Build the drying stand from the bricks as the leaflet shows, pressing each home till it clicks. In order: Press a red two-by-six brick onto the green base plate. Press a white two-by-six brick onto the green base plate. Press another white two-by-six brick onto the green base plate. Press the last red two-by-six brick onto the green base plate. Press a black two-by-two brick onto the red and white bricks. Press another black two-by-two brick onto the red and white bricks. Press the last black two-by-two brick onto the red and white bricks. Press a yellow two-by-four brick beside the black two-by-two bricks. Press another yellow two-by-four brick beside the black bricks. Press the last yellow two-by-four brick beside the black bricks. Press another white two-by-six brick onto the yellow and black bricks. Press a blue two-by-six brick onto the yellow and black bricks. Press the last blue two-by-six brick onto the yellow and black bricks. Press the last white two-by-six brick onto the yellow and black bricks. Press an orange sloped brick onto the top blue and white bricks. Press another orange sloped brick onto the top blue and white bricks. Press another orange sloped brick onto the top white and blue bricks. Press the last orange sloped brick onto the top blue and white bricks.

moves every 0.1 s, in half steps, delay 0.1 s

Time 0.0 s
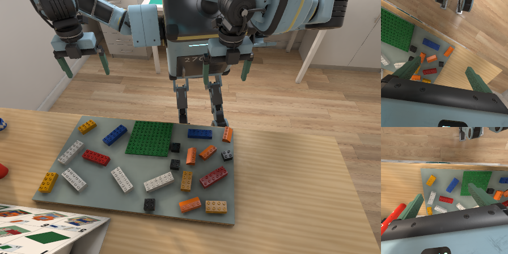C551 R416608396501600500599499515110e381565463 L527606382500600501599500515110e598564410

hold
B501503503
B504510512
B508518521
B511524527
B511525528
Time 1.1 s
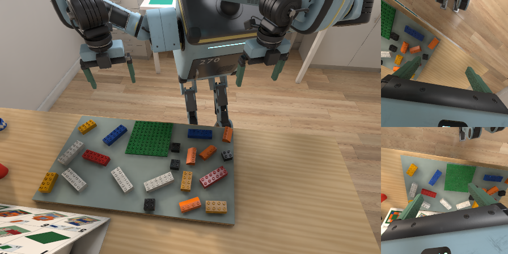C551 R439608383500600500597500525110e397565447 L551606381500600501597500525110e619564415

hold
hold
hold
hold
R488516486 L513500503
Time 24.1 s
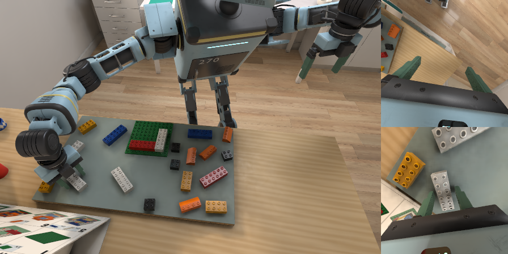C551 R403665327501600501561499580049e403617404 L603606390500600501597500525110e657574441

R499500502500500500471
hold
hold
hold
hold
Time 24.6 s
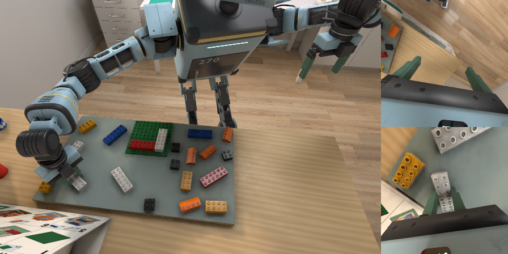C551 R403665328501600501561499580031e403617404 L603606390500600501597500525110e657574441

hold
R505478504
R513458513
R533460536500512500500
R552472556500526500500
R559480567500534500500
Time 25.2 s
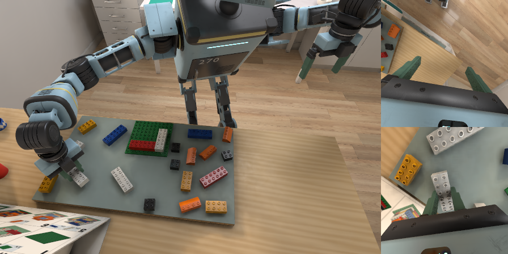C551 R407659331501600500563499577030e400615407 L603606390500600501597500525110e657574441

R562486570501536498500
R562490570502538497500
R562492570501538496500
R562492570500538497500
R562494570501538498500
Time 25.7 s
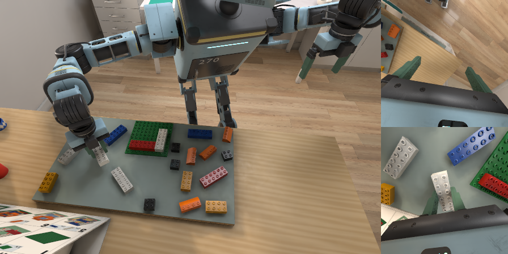C551 R423655350501600500585499552030e393608420 L603606390500600501597500525110e657574441

R564496568501538498500
R564498568501538498500
R562500570501540498500
R559502567501540498500
R552506556501538498500
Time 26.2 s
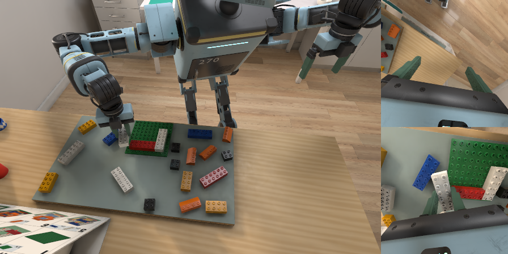C551 R440654368500600500598500518030e390603427 L603606390500600501597500525110e657574441

R541510542501536498500
R521512525501526498500
R508512509501514498500
R502508501
R500504500500502500500
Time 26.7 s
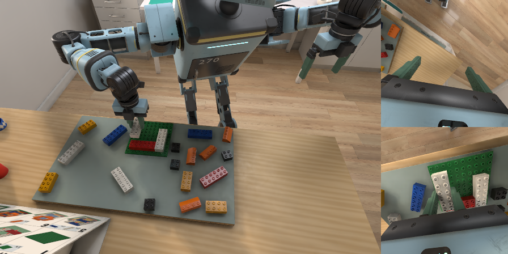C551 R449656378501600501600499491030e390602428 L603606390500600501597500525110e657574441

hold
hold
R500512500
R500524500
R500526497
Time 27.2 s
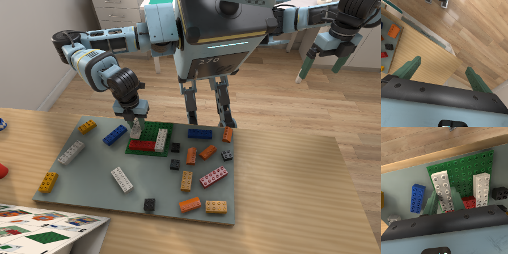C551 R449658378501600501599499490030e390602428 L603606390500600501597500525110e657574441

R500522497
R500516497
R500510500
R500510500
R500518500
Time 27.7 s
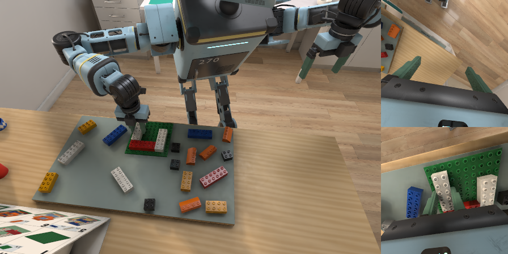C551 R449663377501600501599499490030e390603428 L603606391500600501597500525110e657574441

R500522500
R500524500
R500528500
R500532500
R499534502
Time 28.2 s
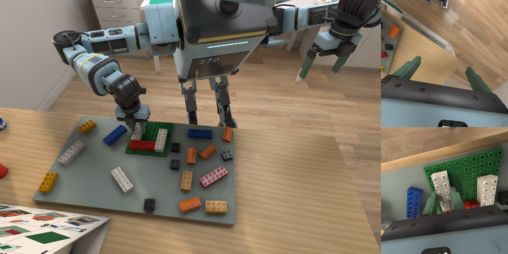C551 R449663377500600500599500490030e390603428 L604606391500600501597500525110e657574441

R499532502
R499532502
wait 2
R500516500
R500504500
R500500500
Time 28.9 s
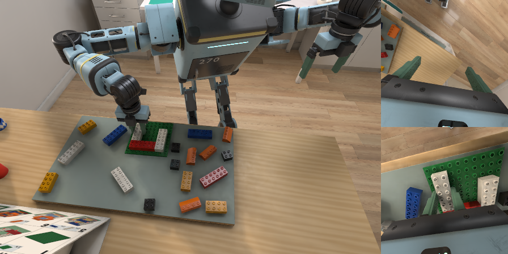C551 R449664377500600500599500490030e390603428 L604606391500600501597500525110e657574441

R500500500503500500511
R500500500
hold
hold
hold
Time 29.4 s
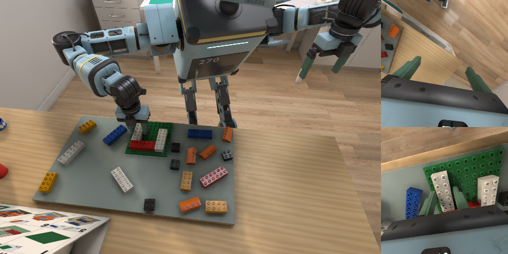C551 R449664377501600501599499490041e390603427 L603606390500600501597500525110e657574441

hold
R501476498
R508452493500498500503
R532452479500478500500
R558464462499458502500
R573478453500444500500
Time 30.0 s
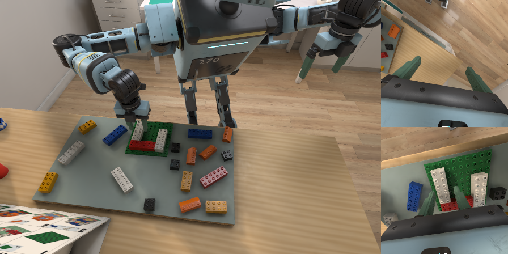C551 R452656375501600501600499497044e392606423 L603606391500600501597500525110e657574441

R575488450502438501503
R575494450499436502500e568540411
R577496451500434500500e565510421
R576498453500436500500e559488432
R574500451498436499500e558478439
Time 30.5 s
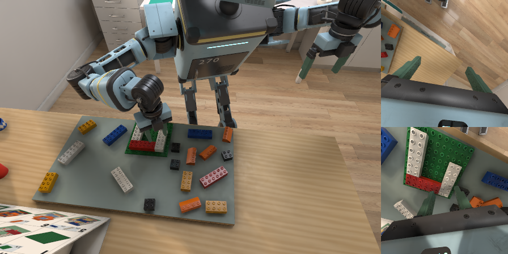C551 R472652362500600502585499552047e408620398 L603606390500600501597500525110e657574441

R574502451498436499500e563484443
R574504451500436500503e565484447
R575504450500436500500e570488450
R575504450498436499500e573496456
R574508451498434499500e574502461
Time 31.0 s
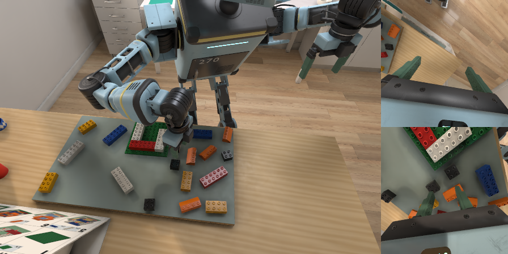C551 R491652350500600502545499589050e426615382 L603606390500600501597500525110e657574441

R574508451498434499500e576498465
R575510450498436499500
R571512452497436500500
R561514459499436502500
R548514469500438500500
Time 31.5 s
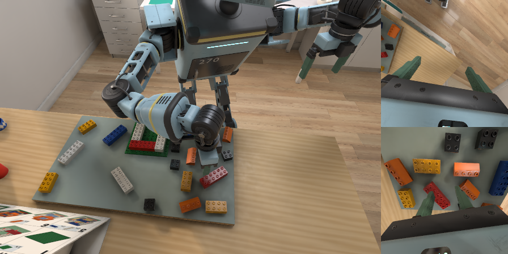C551 R513655335500600501479499598050e448615373 L603606390500600501597500525110e657574441

R528512481498456499500
R512508491498478499500
R502504497498492499500
hold
R500502500500500500500
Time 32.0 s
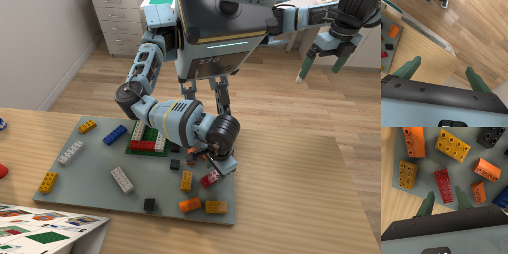C551 R520658330500600501447499585050e456615371 L603606390500600501597500525110e657574441

hold
R500502500
R499514502
R498528503
R498532503
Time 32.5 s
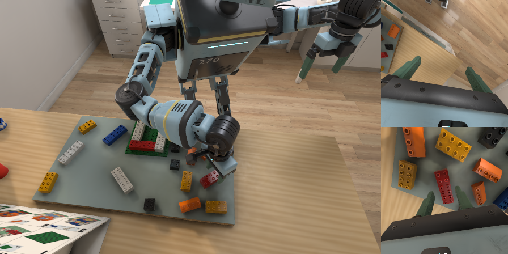C551 R520659330500600501447499585050e456616371 L603606390500600501597500525110e657574441

R499526502
R500516500
R501508498
hold
hold
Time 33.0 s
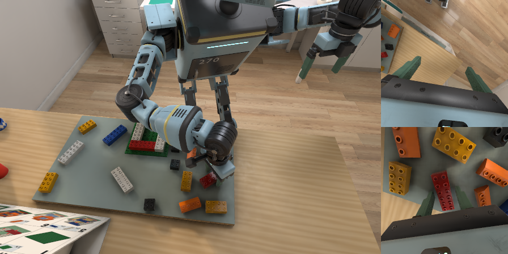C551 R520665330500600501447499585050e455619371 L603606390500600501597500525110e657574441

R500500500500500500470
hold
hold
hold
hold
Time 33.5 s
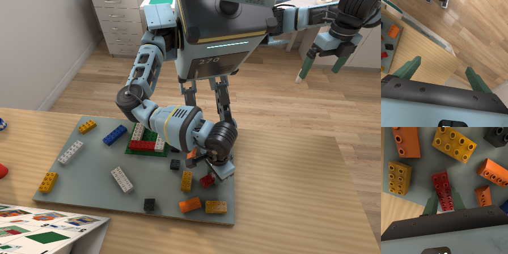C551 R520665330500600501447499585030e456619371 L603606390500600501597500525110e657574441

hold
R496476505
R489454511500502500500
R466452534500508500500e455476505
R441462558501516498500
R427472573503522500500
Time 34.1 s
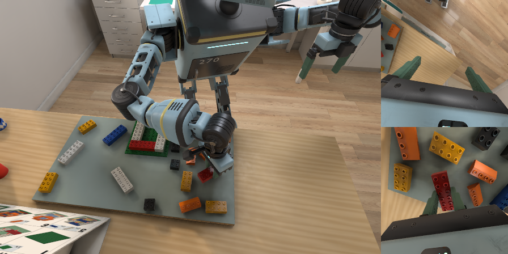C551 R517658334500600500449500586030e451616372 L603606390500600501597500525110e657574441

R423482575503524500500
R425490576502524501500
R425492576502524501500
R424494577503524500500
R422498576503526500500e416488558
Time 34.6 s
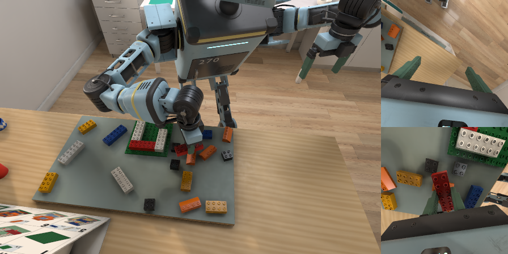C551 R497652354500600500469500595030e427615382 L603606390500600501597500525110e657574441

R422500576502526501500
R425502576502524501500
R425506576503524500500
R427508573503524500500
R440510560502524501500
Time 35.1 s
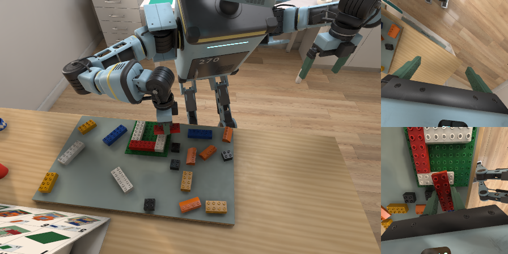C551 R476653374500600500492500600030e405612401 L603606390500600501597500525110e657574441

R457512542500522500500
R477514523500516500500
R491512508502510501500
R499508502
R501504498500502500500
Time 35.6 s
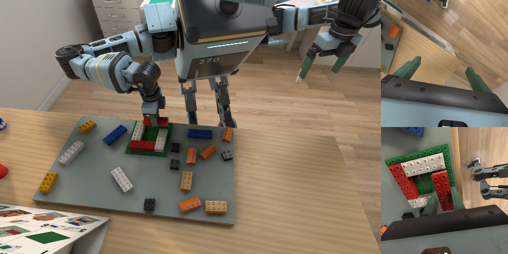C551 R466656384500600501509499600030e396609414 L603606391500600501597500525110e657574441

hold
hold
R500514500500498500500
R498526499
R496526499
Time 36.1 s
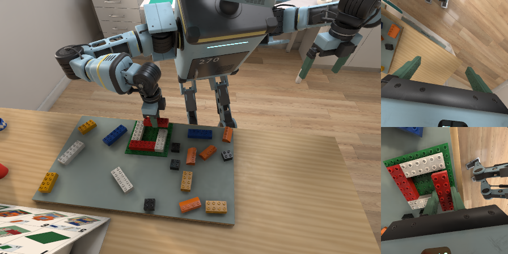C551 R466657384500600501510499600030e396609414 L603606390500600501597500525110e657574441

R495522496499500502500
R497516498
R500510500
R500512500
R500518500
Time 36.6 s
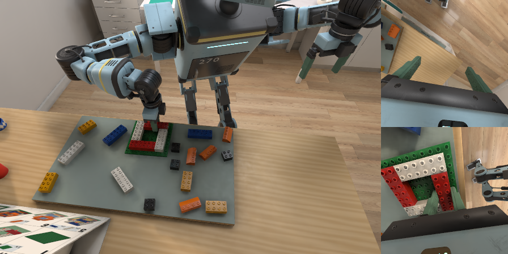C551 R465663384499600500510500600030e395610415 L603606390500600501597500525110e657574441

R500522500
R500524500
R500528500
R500532500
R500530500
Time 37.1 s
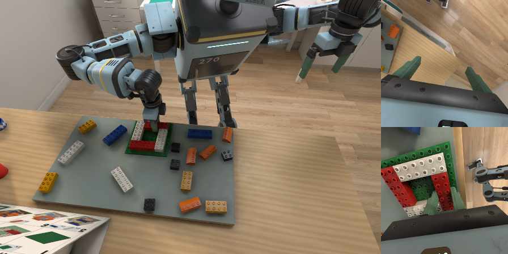C551 R465663384498600500510500600030e395610415 L603606391500600501597500525110e657574441

R500532500
hold
hold
R500516500
R500504500
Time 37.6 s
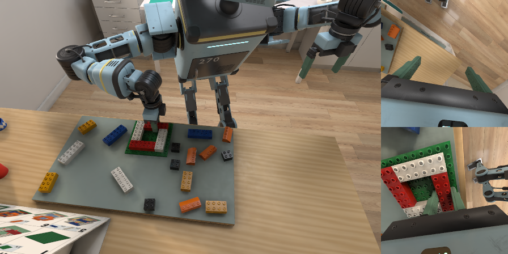C551 R465664384499600500510500600030e395610415 L603606391500600501597500525110e657574441

R500502500
R500500500503500500511
hold
hold
hold
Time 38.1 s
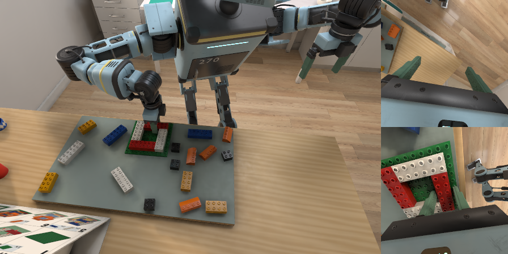C551 R465664384499600501510499600041e396610415 L603606390500600501597500525110e657574441

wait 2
R501476498
R509452495500498500503
R540450481500496500500
R571462464500492500500e561514410
R587476457500490500500e578514401
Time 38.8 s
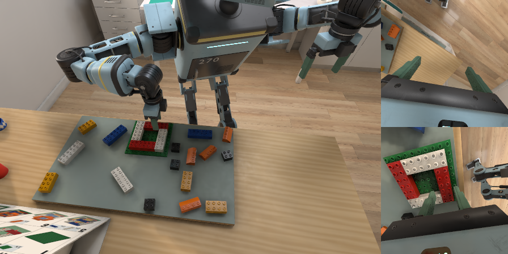C551 R469656382499600501508499600044e399611410 L603606391500600501597500525110e657574441

R593486456500488500503e583516408
R596494456498488499500e591516417
R594500455498488499500e593512428
R594502455498488499500e588508440
R593504456500488500500e585488447
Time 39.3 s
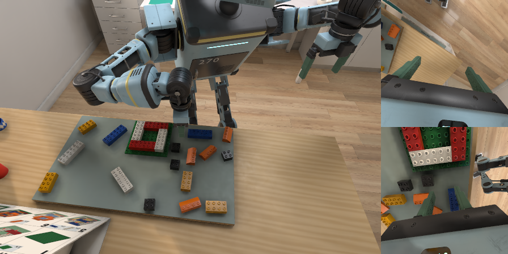C551 R494652370499600501497499600047e421615385 L603606390500600501597500525110e657574441

R593506456500486500500e587484454
R594508455498486499503e589494461
R594512455498488499500e592500468
R589514455498488499500
R573516463498488499500
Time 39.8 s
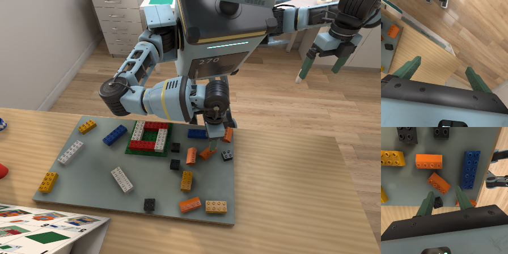C551 R521654357499600502485498599050e447613373 L603606390500600501597500525110e657574441

R554516474498488499500
R531514484498492499500
R512510491498496499500
R502506497
hold
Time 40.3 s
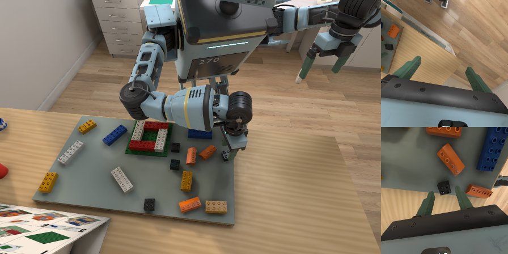C551 R533658351500600501477499597050e460614370 L603606390500600501597500525110e657574441

hold
hold
R502512501501498498500
R500526503501494498500
R499530502
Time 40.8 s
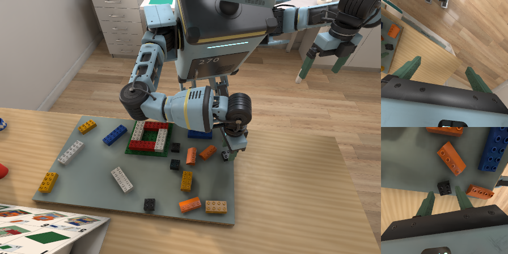C551 R534660351500600501475499597050e459615370 L603606390500600501597500525110e657574441

R500524500
R500516500
R500508500
R500504500
R500502500500500500470
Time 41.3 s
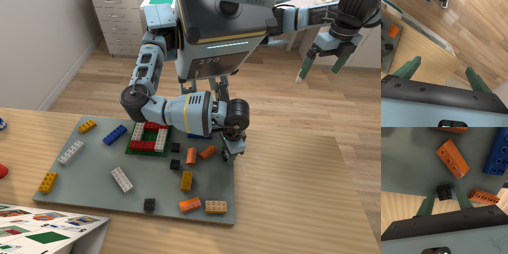C551 R533664351501600501474499597050e459618371 L603606390500600501597500525110e657574441

hold
hold
hold
hold
hold
R496476502
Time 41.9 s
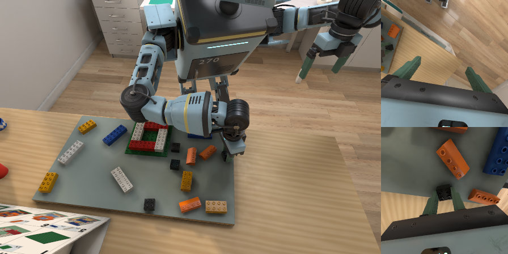C551 R533665351501600501474499597030e459618371 L603606390500600501597500525110e657574441

R489452507
R464448520500504500500
R437458535500510500500
R422468541500512500500e421484517
R417476544502512501500e419486522
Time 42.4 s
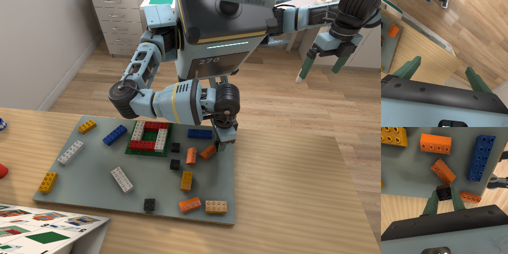C551 R524654357501600500478500598030e451614372 L603606390500600501597500525110e657574441

R417484544502514501500e416492528
R417488544503514500500
R414492544503514500500
R414494544502514501500
R417498544502512501500
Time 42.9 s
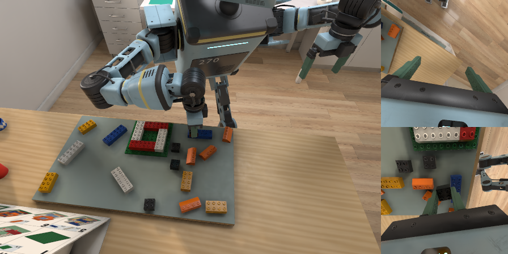C551 R500650369501600501491500600030e428612381 L603606390500600501597500525110e657574441

R417500544502512501500
R415504543500514500500
R418510542500514500500
R434518535500512500500
R455522525502512501500
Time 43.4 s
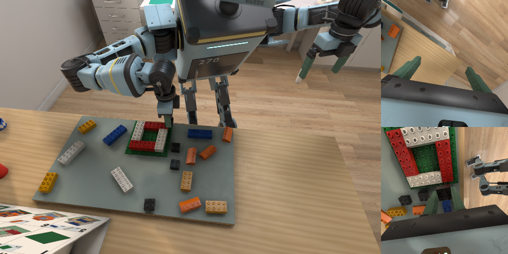C551 R478651381501600500504500600030e406610399 L603606390500600501597500525110e657574441

R476520514502510501500
R492514504
R498508499500502500500
hold
hold
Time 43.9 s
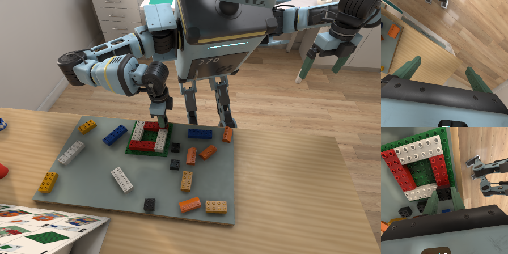C551 R473655383500600501510499600030e400610407 L603606390500600501597500525110e657574441

hold
R500506500
R500512500
R500512500
R500508500
R500510500
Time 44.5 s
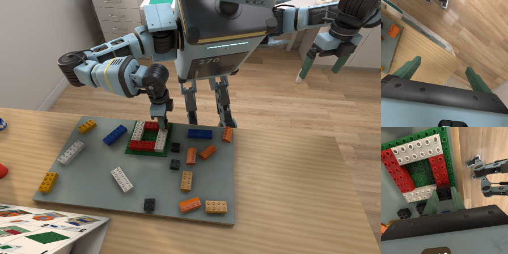C551 R473657383500600501510499600030e400611407 L603606390500600501597500525110e657574441

R500516500
R500522500
R500526500
R500526500
hold
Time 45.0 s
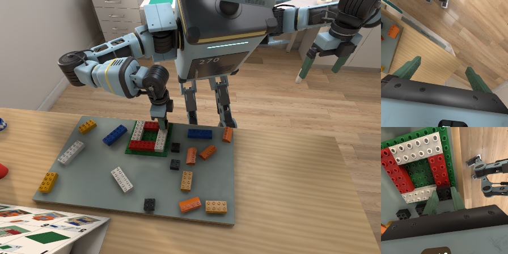C551 R473658383500600500510500600030e400611407 L603606391500600501597500525110e657574441

hold
hold
R500510500
R500504500
R500502500
R500500500500500500511
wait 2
